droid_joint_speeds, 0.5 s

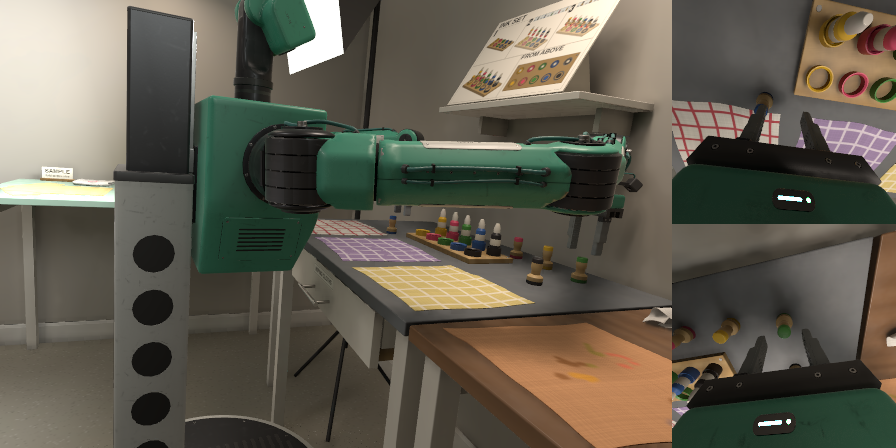R joints 94 30 -83 63 89 -99 38, 746 -253 881, -1 0 -100, -10 -100 0, 52. L joints 98 46 -89 101 97 -96 49, 591 238 880, 0 0 -100, -10 -99 0, 51. Torso joints 450. Base. Camera -150 -858 1040, 42 89 -17, 91 -42 8

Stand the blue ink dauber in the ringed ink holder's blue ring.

[0.00, 0.00, 0.00, 0.00, 0.00, 0.00, 0.00, 0.53, -0.03, 0.14, 0.01, 0.04, -0.03, 0.00, -0.11, 0.54, 0.000, 0.000, 0.000, 0.000]
